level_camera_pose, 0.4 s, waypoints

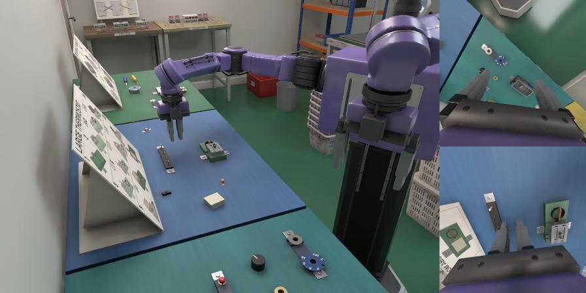R -154 507 984, 1 100 0, 94 -1 35, 18. L 255 327 493, 0 100 0, 77 0 -63, 94. Camera 1426, -1 49 87, 100 2 0
R462627496501600500594499535018 L564582373500600500577500437094

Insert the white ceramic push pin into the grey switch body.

R448634498500600500594500535018
